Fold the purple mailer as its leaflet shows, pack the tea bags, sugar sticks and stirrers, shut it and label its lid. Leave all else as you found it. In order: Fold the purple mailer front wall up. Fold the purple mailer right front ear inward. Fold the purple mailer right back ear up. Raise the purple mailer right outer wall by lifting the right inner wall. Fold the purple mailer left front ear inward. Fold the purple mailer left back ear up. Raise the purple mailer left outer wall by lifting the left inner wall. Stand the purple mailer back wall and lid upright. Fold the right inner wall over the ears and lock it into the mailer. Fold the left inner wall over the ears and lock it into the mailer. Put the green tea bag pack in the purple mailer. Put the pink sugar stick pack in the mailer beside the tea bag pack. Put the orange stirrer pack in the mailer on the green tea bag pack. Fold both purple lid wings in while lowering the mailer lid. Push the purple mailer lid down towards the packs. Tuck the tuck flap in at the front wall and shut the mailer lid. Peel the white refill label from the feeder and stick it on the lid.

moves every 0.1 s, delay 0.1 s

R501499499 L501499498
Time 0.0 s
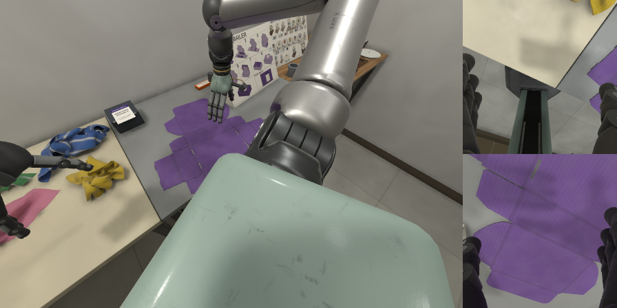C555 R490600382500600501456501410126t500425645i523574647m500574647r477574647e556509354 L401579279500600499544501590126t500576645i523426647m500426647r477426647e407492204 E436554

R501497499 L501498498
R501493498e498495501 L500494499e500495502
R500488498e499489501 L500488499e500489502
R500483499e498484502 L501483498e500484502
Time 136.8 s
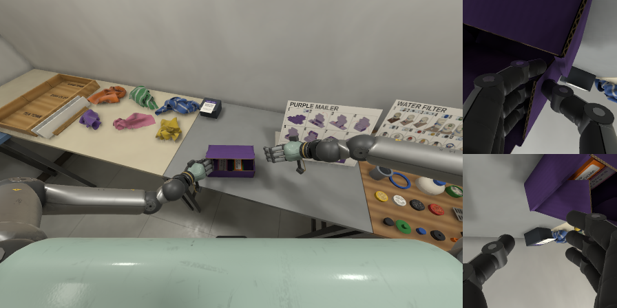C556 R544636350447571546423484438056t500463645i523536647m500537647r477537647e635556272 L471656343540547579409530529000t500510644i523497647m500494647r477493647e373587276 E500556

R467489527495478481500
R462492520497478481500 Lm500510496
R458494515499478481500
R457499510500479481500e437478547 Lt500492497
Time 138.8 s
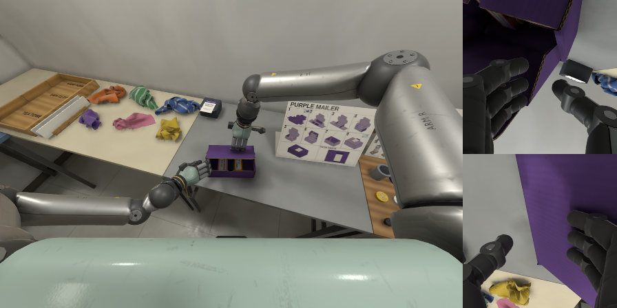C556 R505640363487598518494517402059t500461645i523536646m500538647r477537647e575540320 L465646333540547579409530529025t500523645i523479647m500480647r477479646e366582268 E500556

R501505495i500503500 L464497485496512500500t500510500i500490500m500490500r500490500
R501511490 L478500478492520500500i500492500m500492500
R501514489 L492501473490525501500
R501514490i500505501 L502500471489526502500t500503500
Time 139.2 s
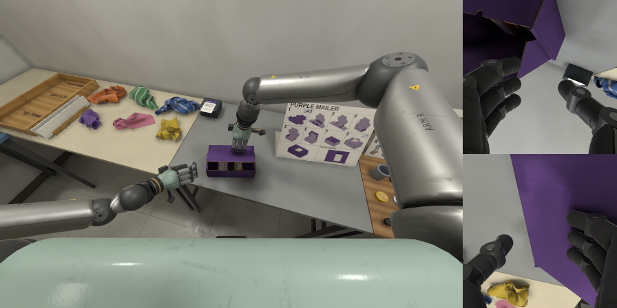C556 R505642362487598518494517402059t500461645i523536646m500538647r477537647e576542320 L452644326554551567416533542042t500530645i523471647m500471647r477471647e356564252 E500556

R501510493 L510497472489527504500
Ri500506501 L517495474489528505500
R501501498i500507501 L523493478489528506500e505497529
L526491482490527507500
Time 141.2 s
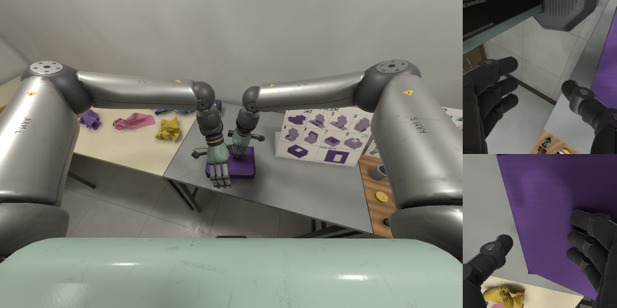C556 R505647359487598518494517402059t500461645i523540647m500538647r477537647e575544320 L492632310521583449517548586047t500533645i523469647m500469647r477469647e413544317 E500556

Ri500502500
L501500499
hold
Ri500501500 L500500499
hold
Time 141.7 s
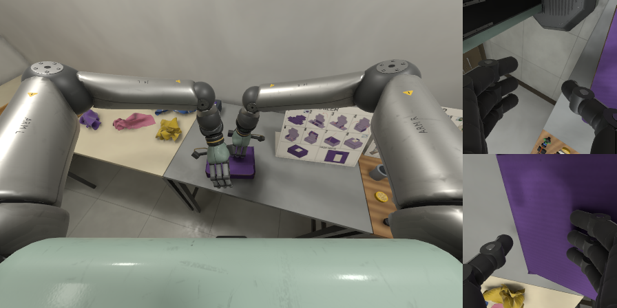C556 R505647359487598518494517402059t500461645i523540646m500538647r477537647e575544320 L492632310521584449517548586047t500533645i523469647m500469647r477469647e413545317 E500556

hold
Ri500500501 L500507497
R500499500 L500515495
R501499505 L500518494
R500498513t500498500i500501500m500502500r500502500 L500515494
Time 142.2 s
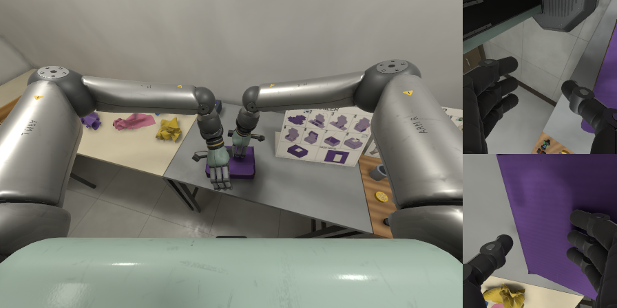C556 R505647359487598518494517402059t500461645i523539647m500538647r477537647e575544320 L492637309521583449516549586047t500533645i523469647m500469647r477469647e413547318 E500556

R499499525t500494501i500505500m500505500r500505500 L499510495
R497501537t500492501i500507500m500507500r500507500 L499506497
R495506547t500494500i500505500
R491512552
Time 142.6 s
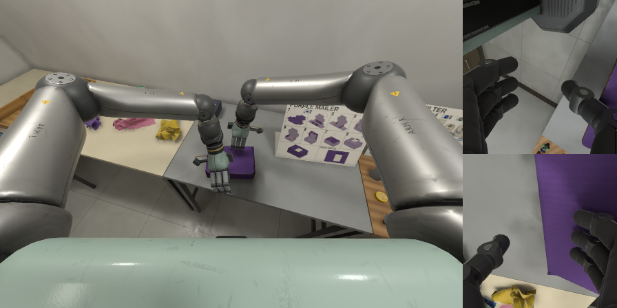C556 R504647373487598517494517402069t500456645i523544647m500543647r477542647e570546321 L492641307521584449517548586046t500533645i523469647m500469647r477469647e413550318 E500556

R488520546
R485528535e441529497
R486531519t500499500e451528492 L500502499503499500500t500502500
R489529504502499500500e469527493 L501506498507498500500
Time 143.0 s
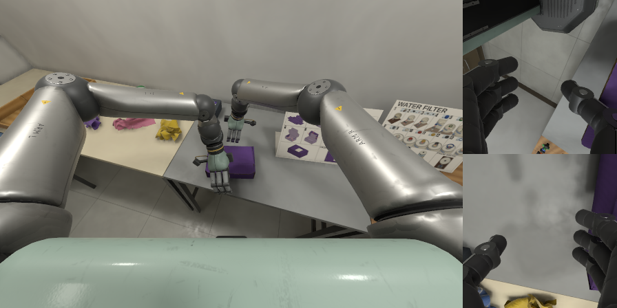C556 R499658391487598516494516401073t500454645i523545647m500544647r477544647e549555321 L492641307521584450517548586046t500532645i523469647m500469647r477469647e413550317 E500556

R495519495 L502511500514496500500
R499508494 L504515504521494500500
R501501496 L504516509524494499500e491501497
Ri500501499 L504516516523494499500t500503500
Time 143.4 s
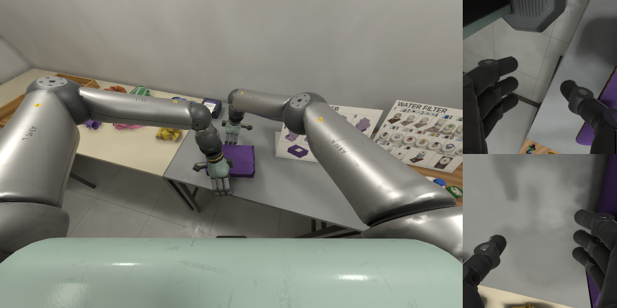C556 R497665391487597518495517402072t500454645i523543647m500544647r477544647e542562319 L493647309523593473511525596044t500531645i523469647m500469647r477469647e409551316 E500556

L503518521521494499500t500506500
Ri500505499m500505499r500504499 L503520523519494499500t500511501
Ri500509499m500508499r500507499 L503521526517494499500t500516502
Ri500512499m500511499r500510499 L504519529516495499500t500521503
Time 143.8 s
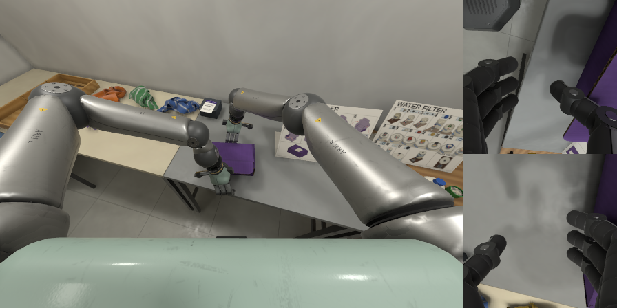C556 R498664393487597519494518402066t500453645i523536647m500537647r477538647e542562319 L494654315526596505503494600034t500521642i523469647m500469647r477469647e407554316 E500556

Ri500512499m500511499r500510499 L503517524514496500500t500520502
Ri500510500m500508500r500507500 L502513521513496500500t500515501
Rm500506500 L502506512509498499500
R500500495i500505500r500504500 L501498502t500506500
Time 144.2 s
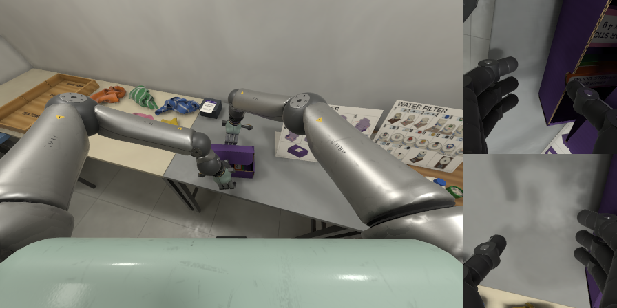C556 R497665391487598518495517402076t500453645i523548646m500547647r477547646e542562319 L495661326526593527497473596053t500540645i523469647m500469647r477469647e409560315 E500556

Ri500503499m500502499 L498488490498501500500t500502500e500490500
Ri500501499r500502500 L497477479493502501500t500499500
Ri500499500m500500499r500501500 L496468474491502501500t500497500
Rm500499500r500499500 L496464473491502501500t500496500
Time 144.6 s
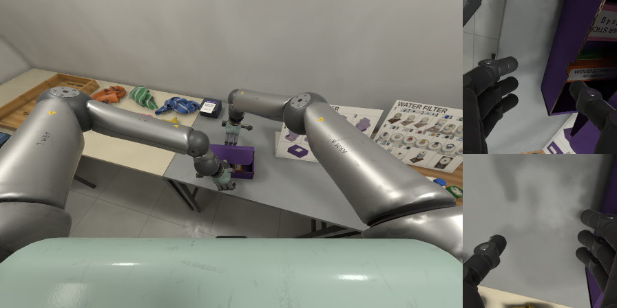C556 R497665390487598518495517402077t500454645i523550646m500549646r477548646e542562319 L494654321526594522498477597055t500542645i523469647m500469647r477469647e408556315 E500556

Ri500498500m500499500 L497469478493502501500t500495500
Ri500496500m500498501r500498500 L498476484495502501500t500494500
L499486490497501500500
Rm500498501r500498500 L500494495t500496500
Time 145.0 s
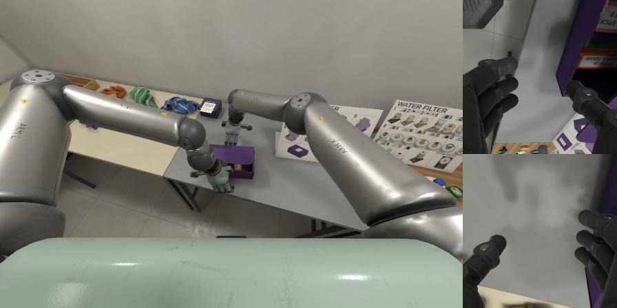C556 R497665390487598517495517402076t500454645i523547646m500547646r477547646e542562319 L493642313526596514501485599050t500537645i523469647m500469647r477469647e406548315 E500556

Rm500498500
hold
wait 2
R502498498
L501499499
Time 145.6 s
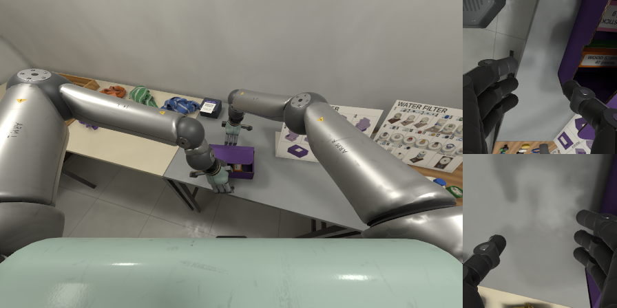C556 R497665390487598518495517402074t500453645i523546646m500545647r477545646e543562319 L493642313526596513501486599048t500534645i523469647m500469647r477469647e406547315 E500556

R502498498
hold
hold
R501499498 L501479504492500497500
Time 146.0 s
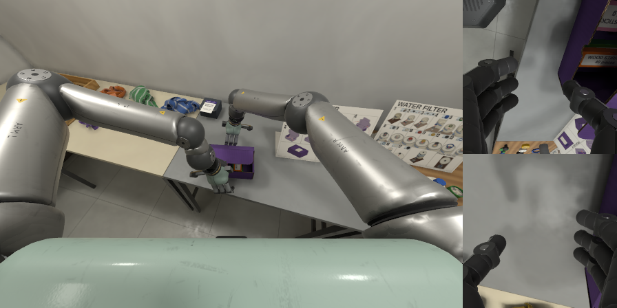C556 R497665390487598518495517402074t500453645i523546646m500545646r477545646e543561319 L493642313526596513501486599048t500534645i523469647m500469647r477469647e406547315 E500556

L501459511484501493500e474481487
L501460525481502491500e477484488
L502472538481502491500e492493495
L503484548482501491500
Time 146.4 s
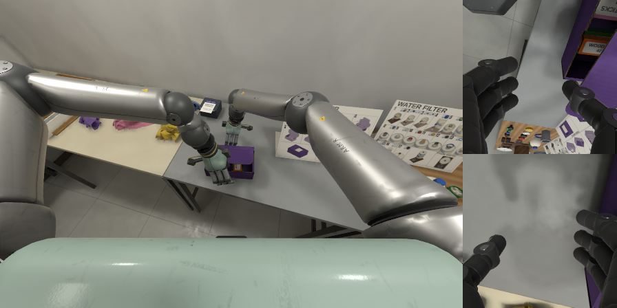C556 R497665390487598518495517402074t500453645i523546646m500545646r477545646e543561320 L493629318534594495501505600048t500534645i523469647m500469647r477469647e398541311 E500556

L505493552482501491500
L505505548483501491500
L503514539487501492500
L501519519499501495500
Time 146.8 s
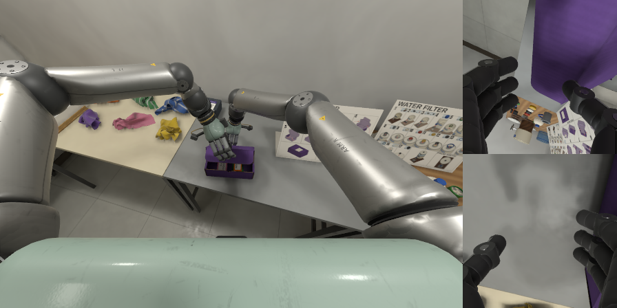C556 R497665390487598518495517402074t500453645i523546646m500545646r477545646e544561319 L495626339546583469506532595048t500534645i523469647m500469647r477469647e405543314 E500556

L500521499512500497500
L498519488521499497500
L498517484526499497500
L499515487528500497500
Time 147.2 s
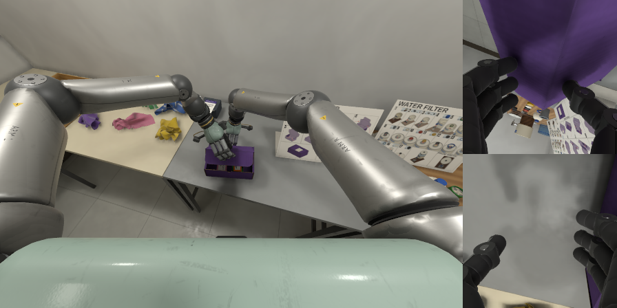C556 R497665390487597518495517402074t500453645i523546646m500545646r477545646e544561319 L494635342551583478509520598048t500534645i523468647m500469647r477469647e401549312 E500556

L500514491529500497500e473510483
L501512496529499497500e477512484
L501511498528499497500e482518485
L501512499528499497500
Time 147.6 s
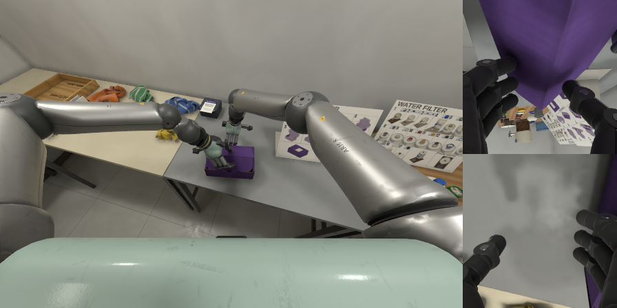C556 R497665390487598518494517402074t500453645i523546646m500545646r477545646e543561320 L495642339555583514509477597047t500534645i523467647m500469647r477469647e389554305 E500556

L500514501525499498500i500503500
Ri500500501 L499516503511499500500
L500517506496500501500
L502513509483501501500i500504499
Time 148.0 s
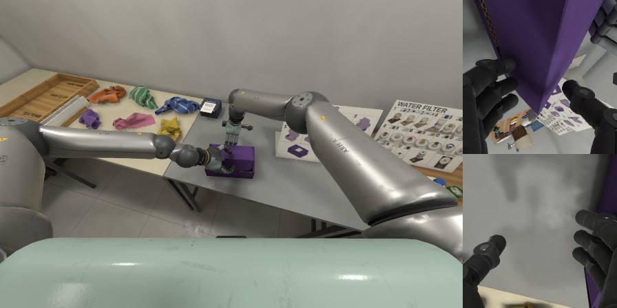C556 R497665390487598518495517402074t500453645i523545646m500545647r477544647e544561320 L495647340556573539508449585048t500534645i523466647m500469647r477469647e384564300 E500556

L503508510475501502500i500505499
L502503508473500505500
Rm500501500 L501502506473500508500i500505500e537484526
Rr500502500 L501503501476502513500
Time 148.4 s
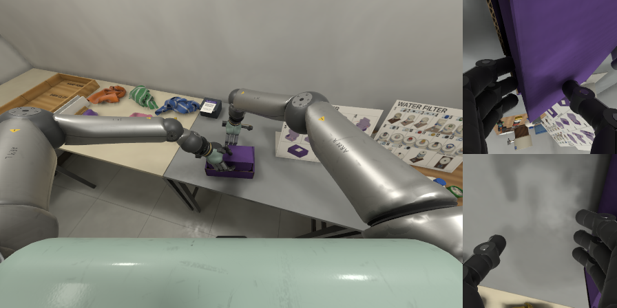C556 R497665390487598518495517402074t500453645i523545647m500544647r477544647e543561320 L495652342554583514509478597047t500534645i523466646m500469647r477469647e392560306 E500556

L501505497479503517500i500507499
L501510494482503517500t500499499
L501513493486503515500
L500513493490503511500t500497499i500505499
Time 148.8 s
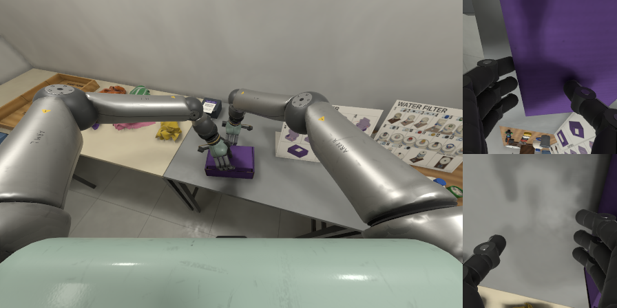C556 R497665390487598517494517402074t500453645i523545647m500545647r477545647e543561319 L495654341536592486514510599050t500536645i523468647m500468647r477469647e410555316 E500556

L500509495494501507500i500499500
L499505497497500504500t500498500i500497501
hold
hold
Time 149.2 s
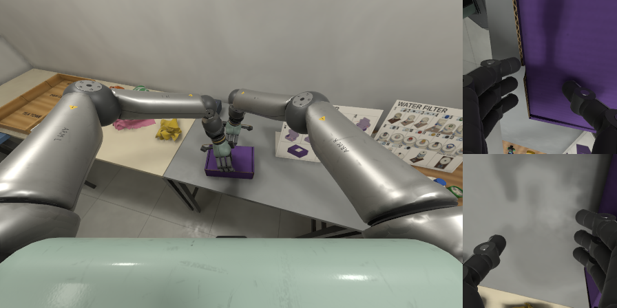C556 R497665390487598518495517402074t500453645i523545647m500545647r477545647e543561319 L495658340525594477515520597047t500533644i523471646m500468647r477469647e420555319 E500556

hold
L493490496501499500500t500497501i500504500m500504500r500503500
R501498499 L486478498506499500500t500494501i500505500m500508500r500507500
R501494500 L477472505514499499500t500491501i500505500m500506500r500510500
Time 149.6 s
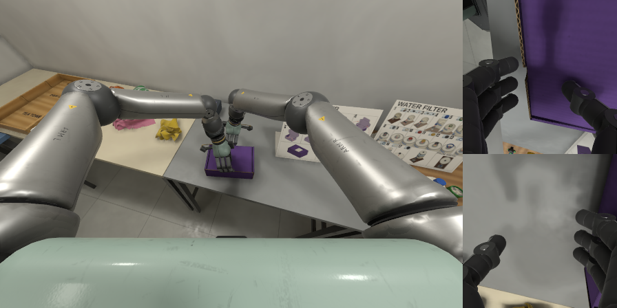C556 R497665390487598518494517402074t500453645i523545647m500545647r477545647e543561319 L493657339525594478515519597046t500533644i523470647m500469647r477469647e418554319 E500556

R502488502t500501500i500499500m500498500r500498500 L469476509520498499500t500495500i500505500m500506500r500505500
R507478502500501499500t500505500i500496500m500495500r500495500 L465482517524498499500t500495500i500505500m500505500r500505500
R514470499499501499500 L464487524526498499500t500496499i500503499m500503499r500502499
R524466490498501498500i500496500m500495500r500495500 L466492529527498498500t500488496i500506498m500506498r500506498e461499478
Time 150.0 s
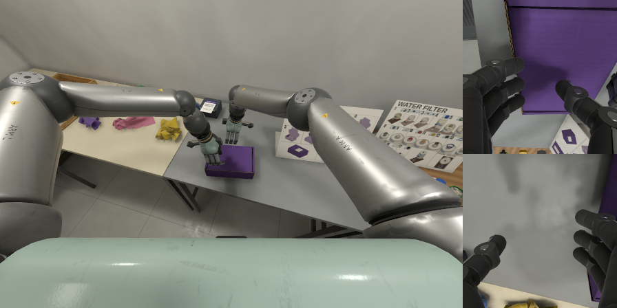C556 R498660391487598518494517402072t500454645i523544647m500544646r477544647e545558320 L481647345527596506513490599032t500526645i523476647m500476647r477477647e400547312 E500556

R532466480498502498500t500504500i500495500m500496500r500495500 L468496534528498498500t500498500i500502500m500501500r500501500e464504477
R538472471498502498500i500498500m500498500r500498500 L470498536528498499500t500494499i500503500m500503500r500502500
R539480466497501498500t500513498i500494499m500493499r500494499 L470499535528498499500t500503502i500499501m500499501r500498501
R532488469497501498500t500502500i500498500m500499500r500499500 L470499535528498499500
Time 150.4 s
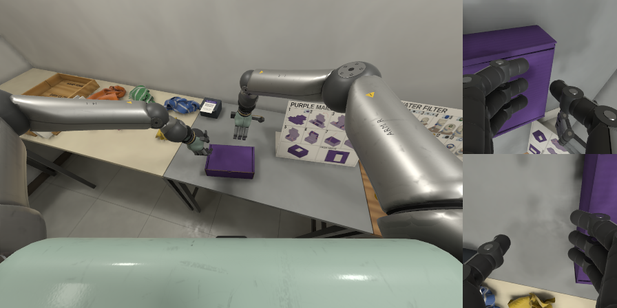C556 R511646384491598516492515401062t500459645i523539647m500539647r477539647e564545321 L466645361528585545510451587023t500520644i523480646m500480646r477480646e384548301 E500556

R524493476t500507499i500495499m500496500r500495500 L469500537528498500500
R514497485498500499500t500496501i500501500m500502501r500501501 L469501538528498500500e490525486
R507498493t500497500i500501500r500501500 L468501538528498500500e496530490
Rm500502500 L470501536527498500500t500501500e502536493
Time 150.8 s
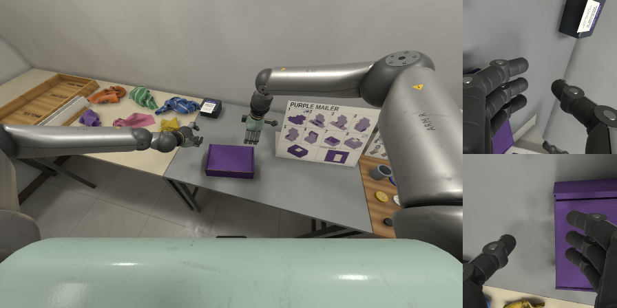C556 R521642374493599514492513401053t500464645i523536646m500536646r477535646e577540319 L453645378527560575508421561025t500522645i523479646m500479647r477479646e375558293 E500556

Rt500498500 L472501532526499500500e510535501
L481499522520499500500e512525504
L490499514513500500500
L497499507507500500500
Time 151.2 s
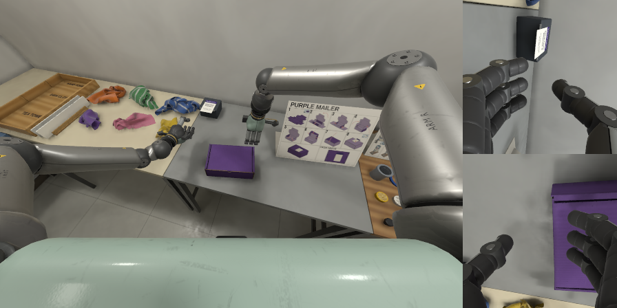C556 R522642374493599513492512401058t500461645i523537647m500537647r477537646e578540319 L441645391524531592507405531025t500523645i523479646m500479647r477479646e377570291 E500556

L500499501
hold
hold
hold
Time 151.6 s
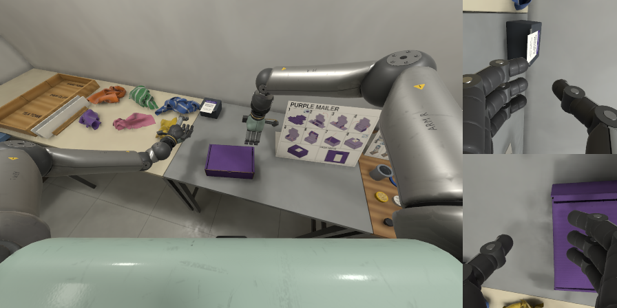C556 R522642374493599513492512401059t500461645i523537647m500537647r477537646e577540319 L440644393525526593507403525026t500523645i523479646m500479647r477479646e378573291 E500556

hold
R501500499
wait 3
B500504496
B500515486
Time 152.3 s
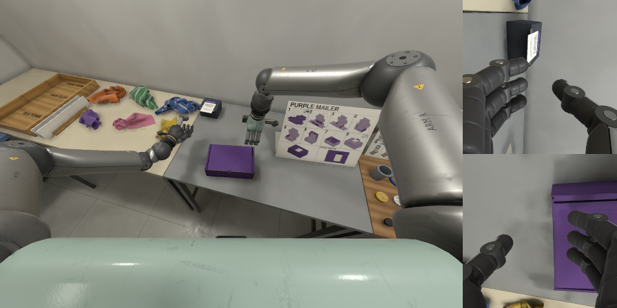C556 R522643374493599513492512401059t500461645i523537647m500537647r477537646e577540319 L440645393525526593507403525026t500523645i523479646m500479647r477479646e378573291 E500556

B500530472
R497499499 B500543460
B500550453
B501550454
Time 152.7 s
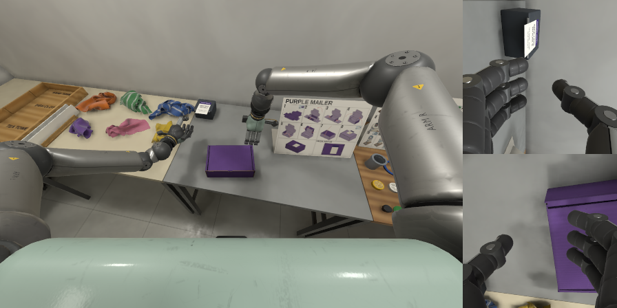C556 R521643374493599513492512401059t500461645i523537647m500537647r477537646e576540321 L439644393524526593507403525026t500523645i523479646m500479647r477479646e378573289 E500556

B501546458
B500535466
B500520479
hold
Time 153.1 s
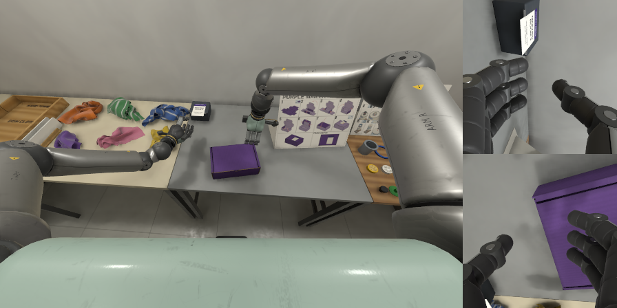C556 R523643374494599513492512401059t500461645i523537647m500537647r477537646e580540320 L441645393525526593506403525026t500523645i523479646m500479647r477479646e381573290 E500556

hold
hold
hold
hold
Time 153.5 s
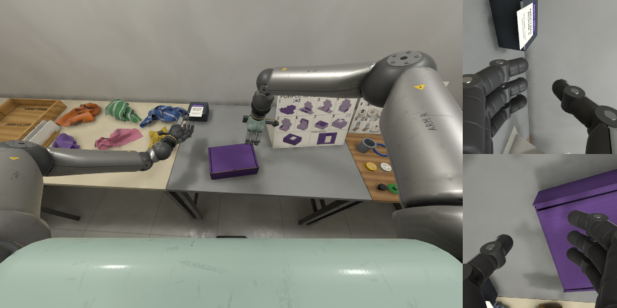C556 R522643374493599513492512401059t500461645i523537647m500537647r477537646e576540319 L440644393525526593507403525026t500523645i523479646m500479647r477479646e377573291 E500556

hold
hold
hold
hold
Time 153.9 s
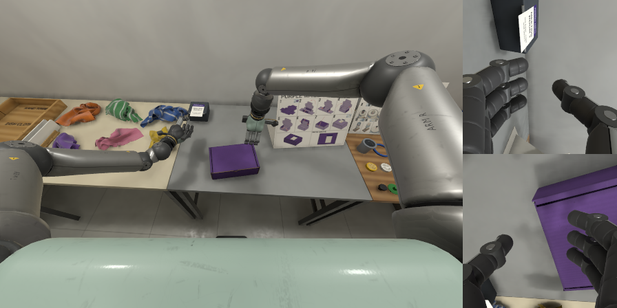C556 R522643374493599513492512401059t500461645i523537647m500537647r477537646e577540319 L440645393525526593507403525026t500523645i523479646m500479647r477479646e379573291 E500556

L502510512
L501521525
L502525529
L502524529
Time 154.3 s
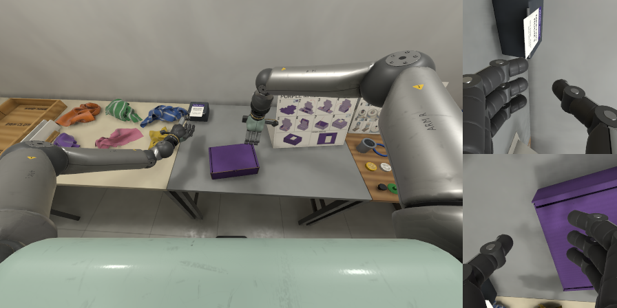C556 R522643374493599513492512401059t500461645i523537647m500537647r477537646e577540319 L440651401525526593507403525026t500523645i523479646m500479647r477479646e383576294 E500556

L502522527
L502518524500499500500
L502512518
L501507510
